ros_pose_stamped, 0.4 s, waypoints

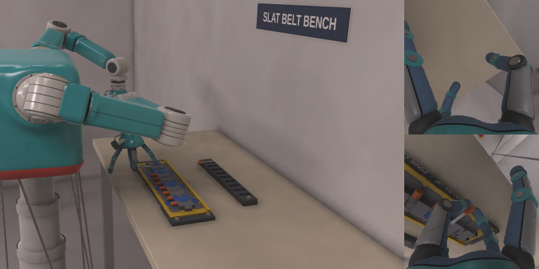R 302 27 44, 8 1 -100, -1 100 1, 7, tips 0 -11 122, 76 0 122, 0 10 122, -76 0 122. L 325 399 106, 1 0 -100, -100 -1 -1, 62, tips 0 37 123, 97 0 108, 0 -38 123, -96 0 108. Base. Camera 8 -1377 586, 34 90 -29, 94 -35 3
right_pose: {position: {x: 0.3018, y: 0.0271, z: 0.0442}, orientation: {x: -0.004, y: 0.999, z: 0.004, w: 0.038}}
right_gripper: {position: 0.0070}
right_thumb: {thumb_x: 0.0000, thumb_y: -0.0108, thumb_z: 0.1225}
right_index: {index_x: 0.0756, index_y: 0.0000, index_z: 0.1220}
right_middle: {middle_x: 0.0000, middle_y: 0.0095, middle_z: 0.1223}
right_ring: {ring_x: -0.0761, ring_y: 0.0000, ring_z: 0.1219}
left_pose: {position: {x: 0.3251, y: 0.3989, z: 0.1057}, orientation: {x: -0.712, y: 0.702, z: -0.003, w: 0.003}}
left_gripper: {position: 0.0618}
left_thumb: {thumb_x: 0.0000, thumb_y: 0.0375, thumb_z: 0.1228}
left_index: {index_x: 0.0966, index_y: 0.0000, index_z: 0.1081}
left_middle: {middle_x: 0.0000, middle_y: -0.0378, middle_z: 0.1231}
left_ring: {ring_x: -0.0964, ring_y: 0.0000, ring_z: 0.1081}
base: {forward: 0.0000, left: 0.0000, turn_left: 0.000}

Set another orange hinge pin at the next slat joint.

right_pose: {position: {x: 0.3005, y: 0.0276, z: 0.0392}, orientation: {x: -0.005, y: 0.999, z: 0.002, w: 0.035}}
right_gripper: {position: 0.0000}
right_thumb: {thumb_x: 0.0000, thumb_y: -0.0024, thumb_z: 0.1181}
right_index: {index_x: 0.0755, index_y: 0.0000, index_z: 0.1221}
right_middle: {middle_x: 0.0000, middle_y: -0.0004, middle_z: 0.1173}
right_ring: {ring_x: -0.0757, ring_y: 0.0000, ring_z: 0.1221}
left_pose: {position: {x: 0.3254, y: 0.3989, z: 0.1057}, orientation: {x: -0.712, y: 0.702, z: -0.002, w: 0.003}}
left_index: {index_x: 0.0969, index_y: 0.0000, index_z: 0.1085}
left_middle: {middle_x: 0.0000, middle_y: -0.0382, middle_z: 0.1231}
left_ring: {ring_x: -0.0969, ring_y: 0.0000, ring_z: 0.1077}
base: {forward: -0.0001, left: 0.0000, turn_left: 0.000}
